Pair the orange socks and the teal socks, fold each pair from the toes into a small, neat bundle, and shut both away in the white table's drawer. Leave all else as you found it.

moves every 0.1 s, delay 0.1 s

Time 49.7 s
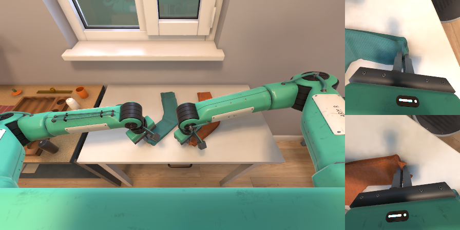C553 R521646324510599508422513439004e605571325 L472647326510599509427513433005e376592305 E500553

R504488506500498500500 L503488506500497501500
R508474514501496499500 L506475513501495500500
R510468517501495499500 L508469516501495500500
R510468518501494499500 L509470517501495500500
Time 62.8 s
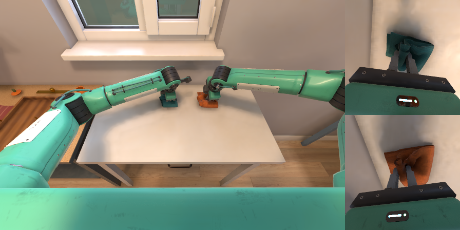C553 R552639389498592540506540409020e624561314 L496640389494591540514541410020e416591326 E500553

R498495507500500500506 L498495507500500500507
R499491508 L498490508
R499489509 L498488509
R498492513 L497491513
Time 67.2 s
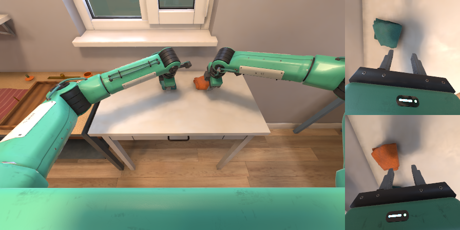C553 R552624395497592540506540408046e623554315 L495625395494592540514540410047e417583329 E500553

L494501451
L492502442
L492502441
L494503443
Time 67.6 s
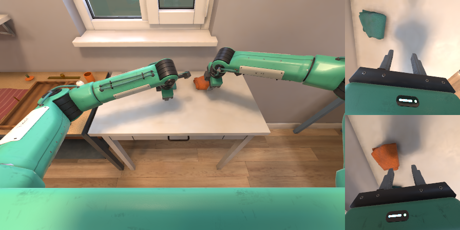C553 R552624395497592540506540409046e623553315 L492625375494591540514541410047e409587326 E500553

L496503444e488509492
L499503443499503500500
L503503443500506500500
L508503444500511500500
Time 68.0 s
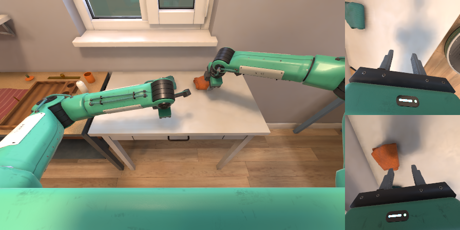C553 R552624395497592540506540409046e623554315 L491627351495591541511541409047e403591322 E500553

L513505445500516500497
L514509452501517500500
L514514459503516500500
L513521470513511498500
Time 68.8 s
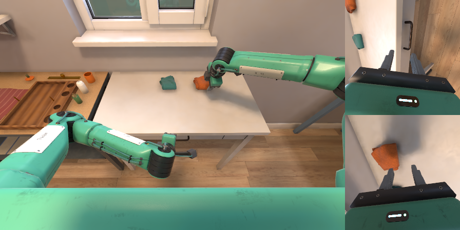C553 R552624395497592540506540409046e623554316 L501644321515569571487573433044e407605317 E500553

L507539499531503493500
L507539500531503493500e509531478
L507536499529503493500e505535470
L503522498518503496500e501525476
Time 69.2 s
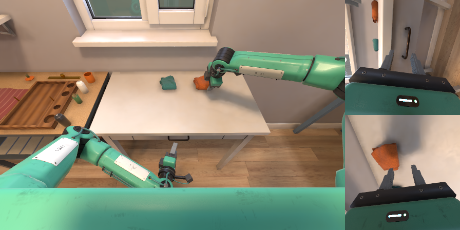C553 R552624395497592540506540409046e623554316 L505662321524528593494596473044e410618308 E500553

L500507499506501499500
hold
hold
hold
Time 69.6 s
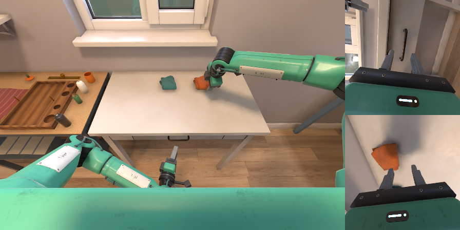C553 R552624395497592540506540409046e623554316 L505666321527517595495598483044e411624302 E500553

hold
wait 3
L501501507
L504504518
L507506525
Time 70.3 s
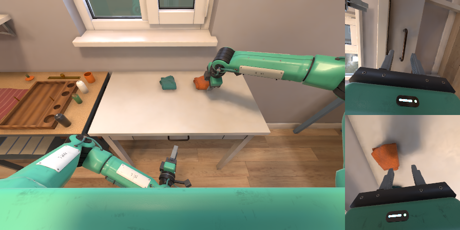C553 R552624395497592540506540409046e623554316 L505666322526517595495598483044e411624303 E500553

L508507526
L507507526
L507507526
L505504521500500500460
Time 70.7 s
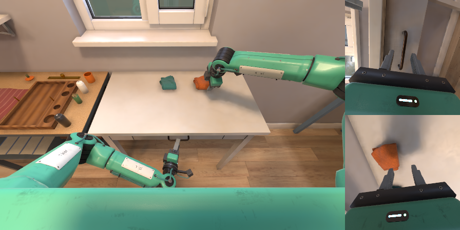C553 R552624395497592540506540408046e623554316 L509669334526517595495598483044e413623305 E500553

L502501509500500500460
L500500501500501500462
hold
L499499499500500500500
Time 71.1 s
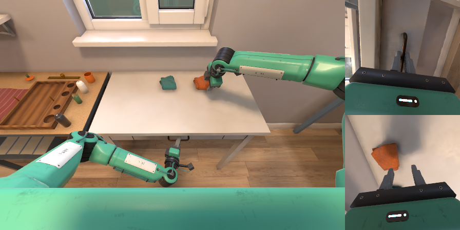C553 R552624395497592540506540408046e623554315 L510670340527517595496598483010e414622306 E500553

hold
hold
hold
L499499495
L499499488
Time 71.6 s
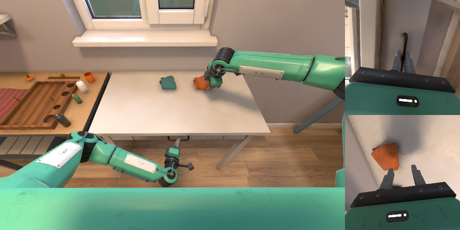C553 R552624395497592540506540409046e623554315 L510670340527517595497599483010e414622305 E500553

R499499501500496498506 L499499482
R499498503501490495500 L499499480
R499498505501486494505 L499499480
R500499506501485493500 L499499480
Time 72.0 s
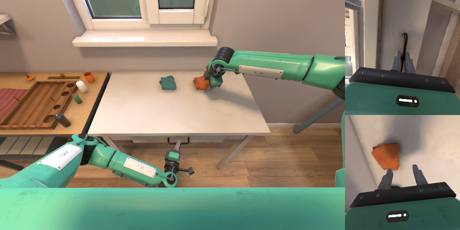C553 R552624396498592540514540409052e622553316 L510670334527517595497599483010e414624303 E500553

R500499506501485493505 L499499480
R499499505501484493500 L498499479
R499499505501484493505 L498498480
R499499506501484493500 L498498480
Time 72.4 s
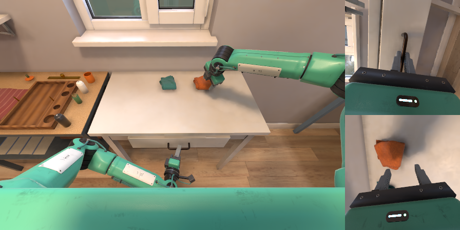C553 R552624399498591540539538416062e620552317 L510671326527517595497599483010e414627300 E500553

R499499506501485493506 L498498480
R499498506501485493500 L498498480
R499498506502485493505 L498498480
R499498505502484493500 L498498480
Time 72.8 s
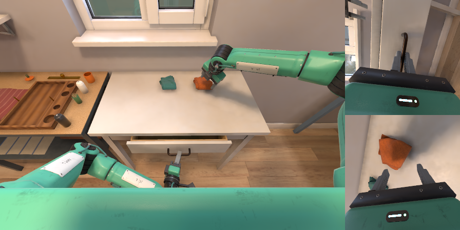C553 R552624402498591541561534429073e619551318 L510671318527517595497598483010e414630296 E500553

R499498505501484493505 L498498480
R499499506501485493500 L498498480
R499499506501485493506 L498498480
R499498506501485493500 L498498480
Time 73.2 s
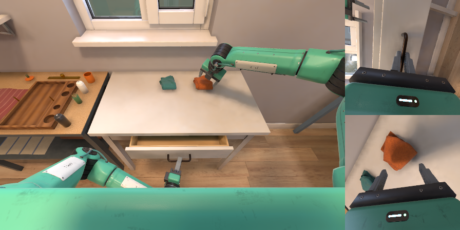C553 R552624405497591542580527446083e617551319 L510671310527517595497598483010e415633293 E500553

R499498506501485493505 L498498480500499501500
R498499505501484493500 L498498480
R498499506501484493505 L498498480
R499498506501485493500 L498498480
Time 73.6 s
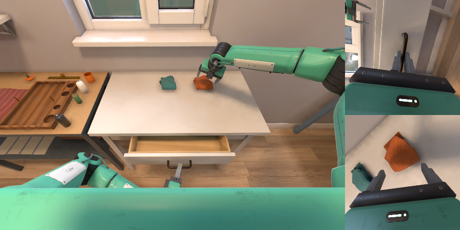C553 R552624408497590542593518467094e615550320 L510671302527517595498598483010e416636289 E500553

R500498506502485493505 L498498480
R500499505502485493500 L498498480500499502500
R499499505501485493506 L498498480
R498499505501484493500 L498498480
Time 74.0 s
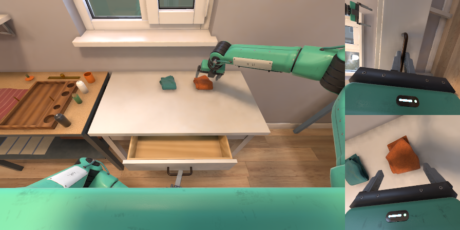C553 R552624412497590544599508491104e614550321 L510671294527517595498598483010e417639284 E500553

R499499504501488494500 L498498480
L498498480
R499498500500499499500 L498498484501499502500
hold
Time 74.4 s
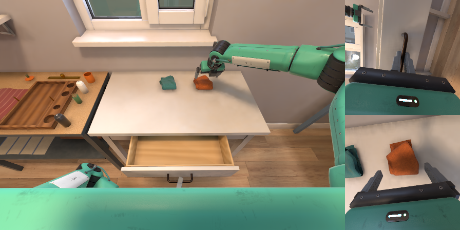C553 R552624414497590544600500507110e612550322 L510671287526517595498598483010e418642280 E500553

L498498497500499502500
hold
hold
L499499499500500500500
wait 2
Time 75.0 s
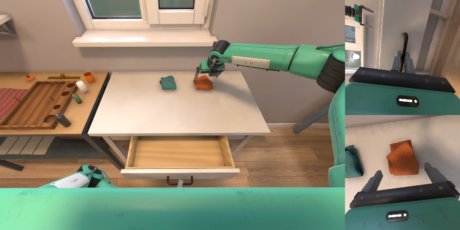C553 R552624414497590544600500508110e612550322 L510671285526517595498599483010e418643279 E500553

hold
L499499499500500500500
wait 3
R499499500 L499499499500500500512
R499502502 L499499499500500500514
R499514511
R499526520 L500500500
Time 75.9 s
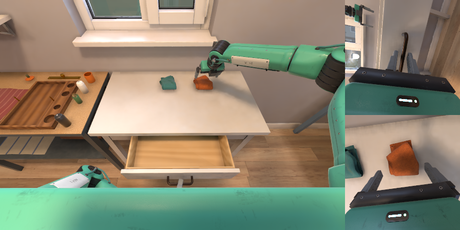C553 R552625415497590544600500508110e612550323 L510671285526517595498599483024e418643279 E500553

R498530517
R498528510
R499526505
R499524504501500500500
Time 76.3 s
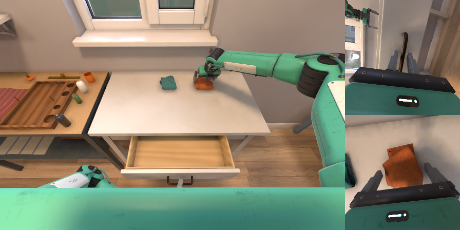C553 R552637422497590543600500507110e605559326 L510671285526517595498599483024e418642278 E500553

R499515502
hold
hold
R500498499
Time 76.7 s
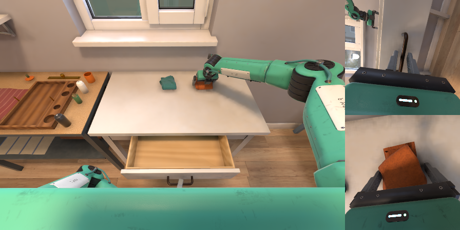C553 R552645423497590544600500507110e602563327 L510671285526517595498599483024e418642279 E500553

hold
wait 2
R500499500
hold
hold
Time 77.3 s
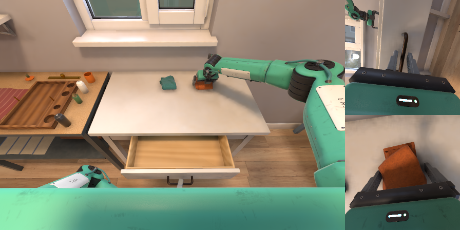C553 R552645424497590544600500507110e602563327 L510671285526517595498599483024e418643279 E500553

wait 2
R499499499
R499500499
R500501499
R500501499500500500473
R500500498
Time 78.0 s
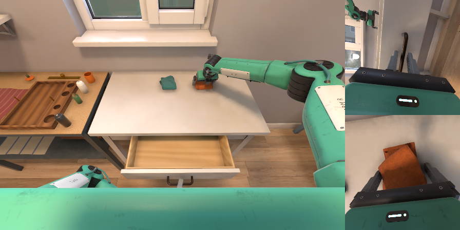C553 R552645424497590544600500508110e602564327 L510671285526517595498599483024e418642279 E500553

R500500497500500500460
R501500497500500500490
R501500497500500500490
R502501498500501499490
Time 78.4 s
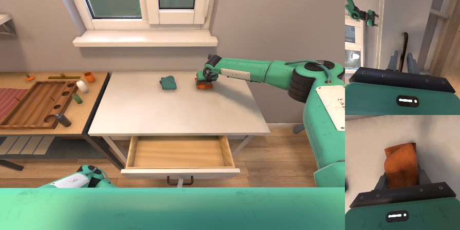C553 R552645423496590544600501508073e603564327 L510671285526517595498599483024e418643279 E500553

R501501497500500500490
R498501497500500500490
R500501497500500500490
R499501497500500500490
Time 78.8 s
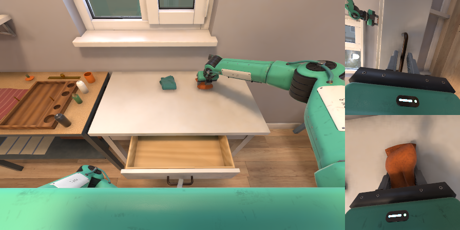C553 R552645423497590544600500507051e603563327 L510671285526517595498599483024e418643279 E500553

R499500497499500500490
R498500498499500500490
R498500498500500500490
R499500498500500500490
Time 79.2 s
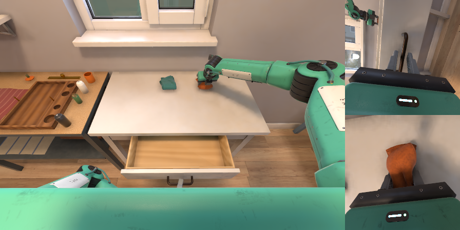C553 R552645422497590544600500507037e604563326 L510671285526517595498599483024e418642279 E500553

R499500499500500500490
R499500499500500500490
R500500499500500500490
R500500499500500500490
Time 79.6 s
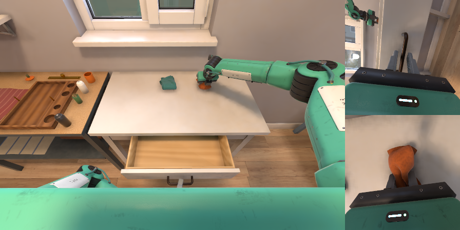C553 R552645422496590544600500507023e604563326 L510671285526517595498599483024e418643279 E500553

R500500499500500500490
R500500500500500500490
R500500500500500500490
hold
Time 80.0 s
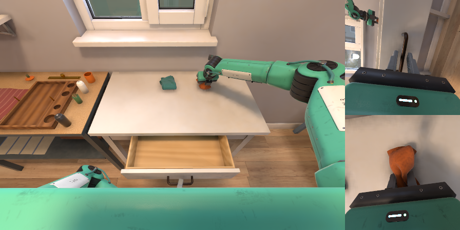C553 R552645422496590544600500507019e604563326 L510671285526517595498599483024e418643279 E500553

hold
R500484493
R500470486
R498465481500500500500
R496470475
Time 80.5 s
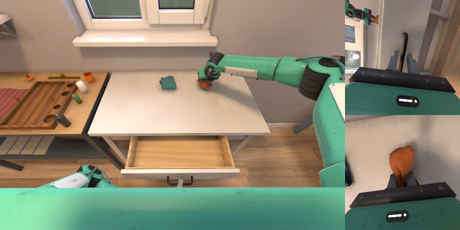C553 R552637418496590544600500507019e607559325 L510671285526517595498599483024e418642279 E500553

R494478466497501499500
R491486457494501499500
R489492449494501500500
R487496444493502500500
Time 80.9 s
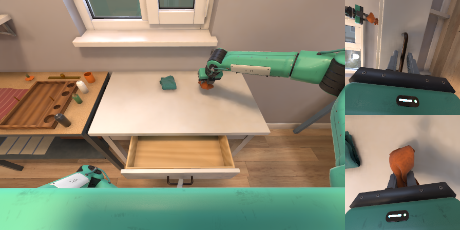C553 R548629402497592540600500506019e615552321 L510671285526517595498599483024e418642279 E500553

R487498442493502500500e509492494
R487498441493502499500e507493495
R486499440493502499500e505495496
R486499441493502500500e504496497
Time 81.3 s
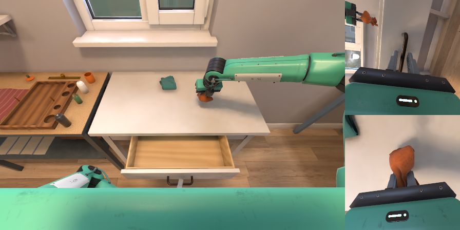C553 R543629377499595531600500503019e620548318 L510671285526517595498599483024e418642279 E500553

R487498441493501500500
R486498440493501500500
R486499441493502499500
R486500442493502499500
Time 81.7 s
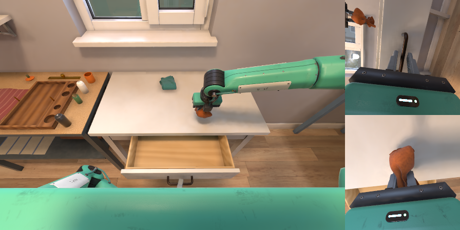C553 R537629351499598522600500501019e622547316 L510671285526517595498599483024e418643279 E500553

R487505445493502500500e493502505
R489512450493501500500
R491521458492501500500
R493529465491500500500
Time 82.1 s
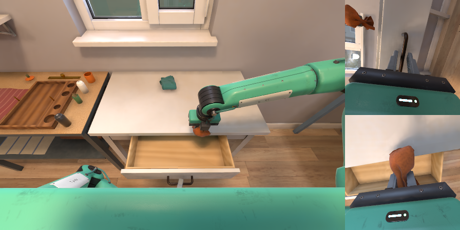C553 R531632329500599512600500499019e619548318 L510671286526517595498599483024e418643279 E500553

R495535473492500500500
R496538480494500500500
R497539488
R499541493e492525502
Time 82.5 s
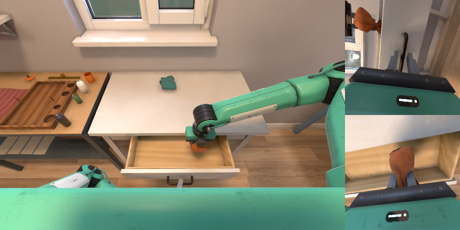C553 R529649318501600501600499500019e615560321 L510671285526517595498599483024e418642279 E500553

R500541497e493523501
R499540499
R499538499
R500534499
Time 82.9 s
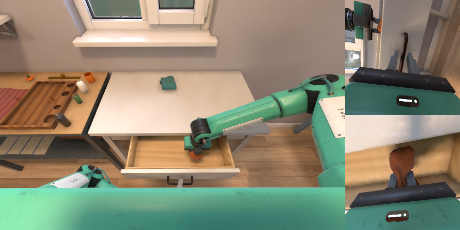C553 R529667317501600501600499500019e612571321 L510671285526517595498599483024e418642279 E500553

R500527499
R499521499
R500511499
R500502499
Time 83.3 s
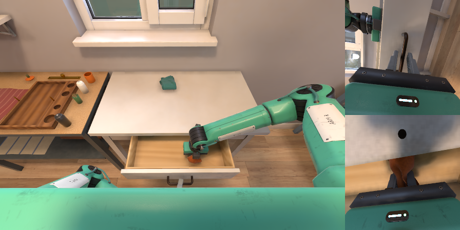C553 R529679317501600502600499500019e610579321 L510671285526517595498599483024e418642279 E500553

hold
hold
R500499499499500500516
R500498499500500500540
R500498500500501500537
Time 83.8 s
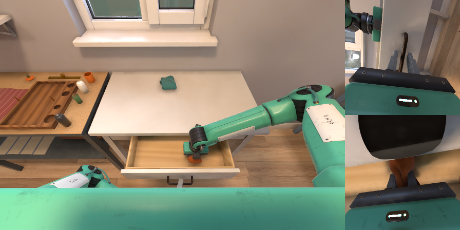C553 R529679317500600501600500500032e610580320 L510671285526517595498599483024e418643279 E500553

R499497500500501500540
R499497500500500500534
R500497499500500500520
R500497499
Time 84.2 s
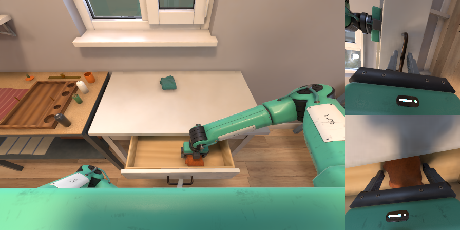C553 R529678317500600501600500499104e610579320 L510671285526517595498599483024e418642279 E500553

R500496499
R500492500
R500487500
R500477501
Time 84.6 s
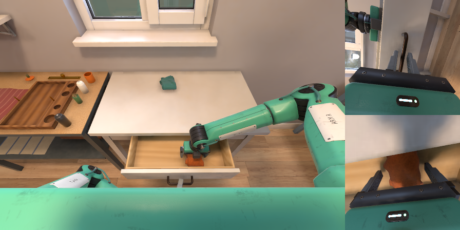C553 R529676317500600501600500499110e610578320 L510671285526517595498599483024e418642279 E500553

R499469502500500500483
R499471502
R500477501500500500464e502483502
R500485501
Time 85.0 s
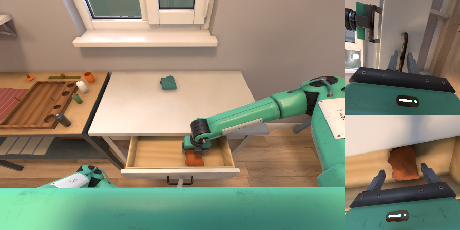C553 R529665318500600501600500499093e613571321 L510671285526517595498599483024e418642279 E500553

R500491501500500500463
R500494501
R499497501500500500490
R499507501
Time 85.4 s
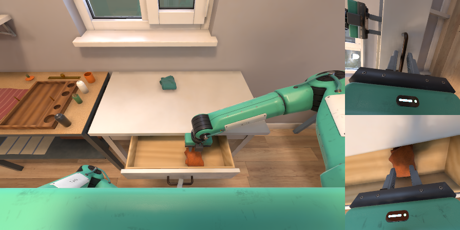C553 R529660319500600501600500499035e613567321 L510671285526517595498599483024e418642279 E500553

R499517500
R500523499
R500526499
R500527499
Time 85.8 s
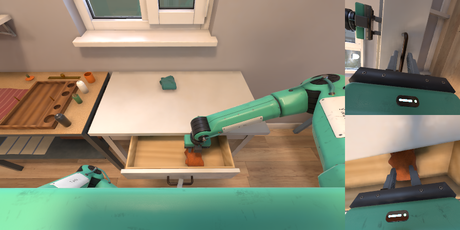C553 R529667319500600501600500499033e612572321 L510671285526517595498599483024e418642279 E500553

R500521499
R499494498
R499466498
R500453498
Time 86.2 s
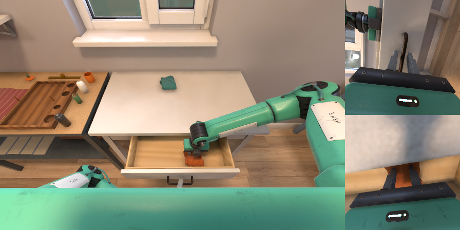C553 R529673319500600501600500499033e611576321 L510671285526517595498599483024e418642279 E500553

R500453497e505469502
R500453498e505469501
R500454499500500499500
R497457505
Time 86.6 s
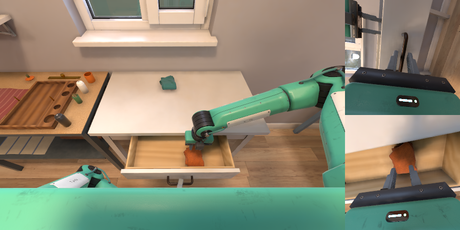C553 R529652319500600502600500499033e615562321 L510671285526517595498599483024e418642279 E500553

R495464512500499500508
R492470522502499500500
R488477531505498500515
R484484540506498500500
